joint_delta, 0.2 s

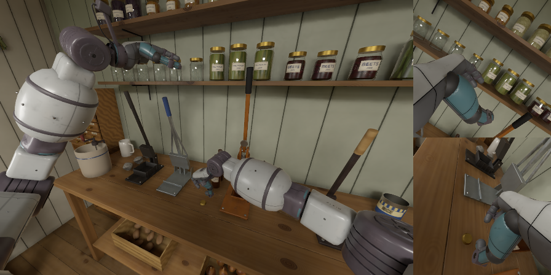R joints 101 -3 -87 75 67 -53 3, 697 381 83, 13 -3 -99, 26 97 0, 28, tips 24 24 133, 25 92 135, 9 54 93. L joints 65 70 13 120 63 -67 90, 630 453 681, 74 -62 -27, -68 -68 -28, 74, tips 21 -11 153, 30 -105 155, 5 -105 154. Torso joints 473. Camera 199 49 613, 79 49 -36, 53 -85 0

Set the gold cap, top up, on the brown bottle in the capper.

R488498496491492509496501t500500500i500500500m500501500 L500500499500500500500499t500500500i500500500m500500500
